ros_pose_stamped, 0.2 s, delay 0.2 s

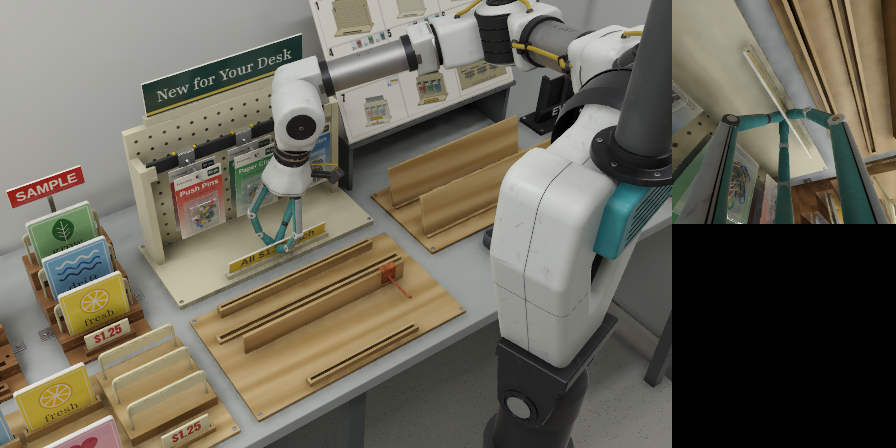R 574 -104 37, 15 8 -99, -27 96 4, 0, tips 0 -5 199, 9 5 199, -4 2 198. Base. Camera -210 652 1048, 48 -57 -66, -76 -65 0
pose: {position: {x: 0.5738, y: -0.1043, z: 0.0369}, orientation: {x: -0.134, y: 0.987, z: 0.031, w: 0.079}}
gripper: {position: 0.0002}
thumb: {thumb_x: 0.0000, thumb_y: -0.0047, thumb_z: 0.1986}
index: {index_x: 0.0087, index_y: 0.0046, index_z: 0.1994}
middle: {middle_x: -0.0042, middle_y: 0.0024, middle_z: 0.1984}
base: {forward: 0.0000, left: 0.0000, turn_left: 0.000}

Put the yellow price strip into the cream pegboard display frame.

pose: {position: {x: 0.5735, y: -0.1062, z: 0.0308}, orientation: {x: -0.132, y: 0.986, z: 0.052, w: 0.088}}
gripper: {position: 0.0022}
thumb: {thumb_x: 0.0000, thumb_y: 0.0059, thumb_z: 0.1945}
index: {index_x: -0.0067, index_y: -0.0034, index_z: 0.1929}
middle: {middle_x: 0.0077, middle_y: -0.0050, middle_z: 0.1924}
base: {forward: 0.0001, left: 0.0001, turn_left: 0.000}
